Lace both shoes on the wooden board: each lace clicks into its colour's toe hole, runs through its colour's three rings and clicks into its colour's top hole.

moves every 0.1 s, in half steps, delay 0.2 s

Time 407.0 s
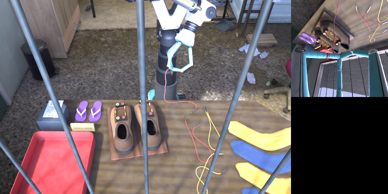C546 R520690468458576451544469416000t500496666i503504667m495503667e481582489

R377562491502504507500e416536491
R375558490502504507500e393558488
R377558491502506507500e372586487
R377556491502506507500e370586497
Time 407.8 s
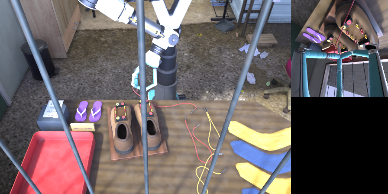C546 R479711464450574454541474413000t500496666i503504667m495503667e447602486

R441546497500504506500e453552512
R456538498500504506500e460546510
R468528498e461548513
R481516499499502504500e466536510
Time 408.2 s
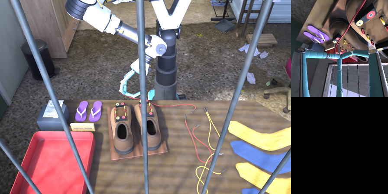C546 R467719463446571455540475412000t500496666i503504667m495503667e437612488

Re480522507
hold
hold
hold
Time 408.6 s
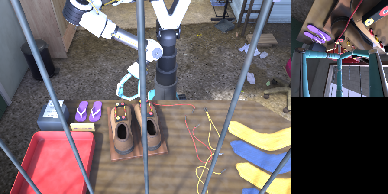C546 R464722462445570455540476412000t500496666i503504667m495503667e434617489

hold
hold
R503504497
R503512493
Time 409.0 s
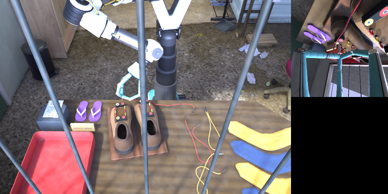C546 R465721462445570455540475412000t500496666i503504667m495503667e434617489

R503518493
R501518496
R501516503
R502514507
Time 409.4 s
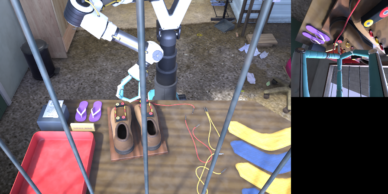C546 R465724461444570456540476412000t500496666i503504667m495503667e435619488

R502510507
hold
hold
hold
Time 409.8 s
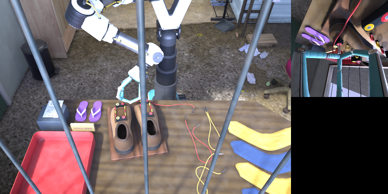C546 R465726461445570455540475412000t500496666i503504667m495503667e435620487

R498504506
R497506507
R497512507i478484482
R500516506
R500518504
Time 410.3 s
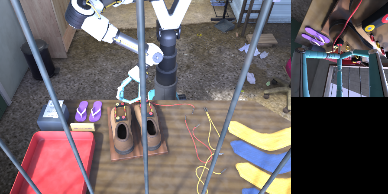C546 R464727462445570455540475412000t500496666i503504667m495503667e435620487

R501516503
hold
Ri478484483
hold
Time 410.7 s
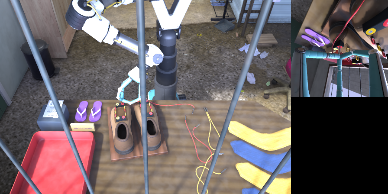C546 R465728462445570455540475412000t500496666i502505666m495503667e436621487

hold
R499508504
R499502504
R499496504
R499492504
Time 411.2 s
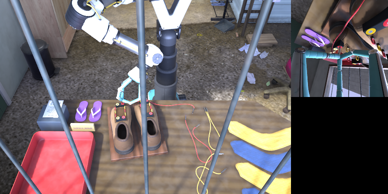C546 R465728462445571455540475412000t500496665i502505666m495503667e435621487

hold
R501496503
hold
hold
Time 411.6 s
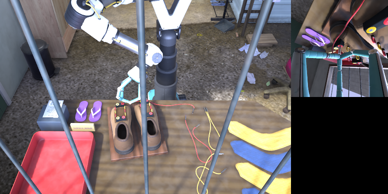C546 R464727462445571456540476412000t500496666i503505666m495503667e435621488

Rt500517489i481486485m521488485
R501498503500500500500t500506495i492492493m510494493
Rt500493500i506500499m496502499
Rt500489502i511504501m491505501
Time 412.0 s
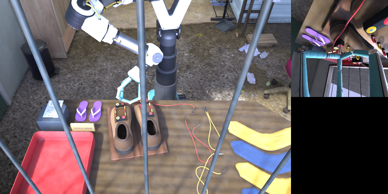C546 R464727462445570455540476412000t500495666i503504667m495503667e435621487

Rt500489502i512504501m490506501
Ri507503501m494504501
Rt500499500
Ri499500500
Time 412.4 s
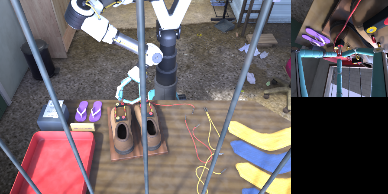C546 R464727462445571456540476412020t500483667i515508667m486508667e435621488

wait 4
R505492504
R508484507
R515474512
R519464516
R527450519
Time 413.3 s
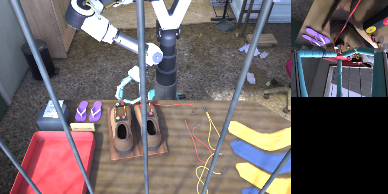C546 R465726463445571456540476412019t500484667i514508667m486508667e435620488

R532432523
R532418528
R534406528
R531412525
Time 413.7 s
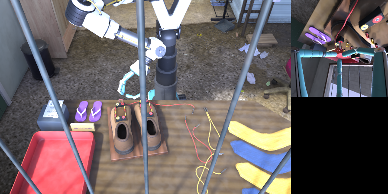C546 R469718466445571455540475412019t500484667i514508667m486508667e437614488

R524428520
R516454513
hold
R505490504
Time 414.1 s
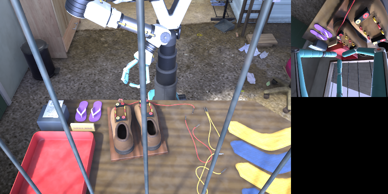C546 R473704469445571455540475412019t500484667i514508667m486508667e438608489

hold
hold
hold
Rt500505505i493496504m507496504
